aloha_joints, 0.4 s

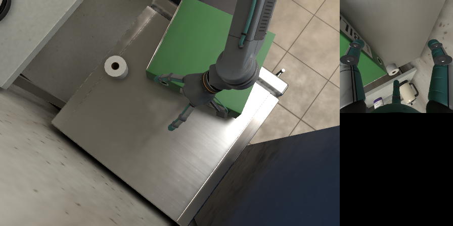R joints 65 45 76 -54 58 69, 221 -644 125, -33 -42 -84, -50 -68 54, 142, tips 0 -82 146, 71 41 147, -71 41 147. Torso joints 504. Camera 311 -794 1017, -9 12 -99, 79 61 0
[1.142, 0.790, 1.327, -0.950, 1.014, 1.206, 1.00, 0.000, -0.082, 0.146, 0.071, 0.041, 0.147, -0.071, 0.041, 0.147, 0.504]

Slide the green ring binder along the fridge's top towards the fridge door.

[0.928, 0.695, 1.435, -1.189, 1.238, 1.439, 0.99, 0.000, -0.078, 0.146, 0.066, 0.038, 0.147, -0.066, 0.038, 0.147, 0.504]
